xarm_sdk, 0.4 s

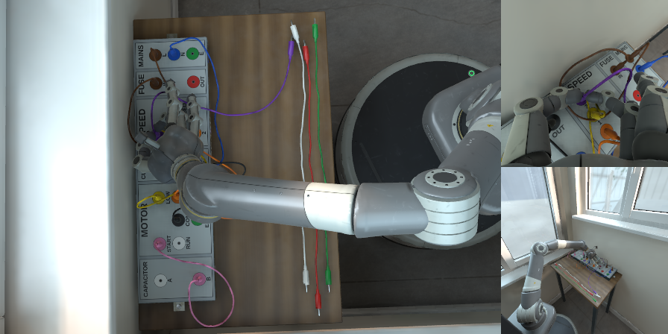R 712 -290 67, 19 -68 -71, -90 -41 15, 4, tips 0 -16 158, 30 95 176, 0 11 159, -30 98 175. Base. Camera 614 12 1373, -4 -11 -99, -90 43 -1
arm.set_servo_cartesian([711.8, -290.2, 67.3, 167.8, -43.4, -57.2])
arm.set_gripper_position(20)
arm.move_thumb(0.0, -15.9, 158.3)
arm.move_index(30.3, 94.9, 176.3)
arm.move_middle(0.0, 10.9, 159.1)
arm.move_ring(-30.3, 97.7, 175.4)
base.move(0.0, 0.0, 0.0)

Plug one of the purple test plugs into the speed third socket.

arm.set_servo_cartesian([710.0, -289.3, 67.2, 167.6, -43.3, -57.1])
arm.set_gripper_position(68)
arm.move_thumb(0.0, -20.1, 158.4)
arm.move_index(30.3, 119.9, 161.5)
arm.move_middle(0.0, 17.7, 160.3)
arm.move_ring(-30.3, 120.5, 160.7)
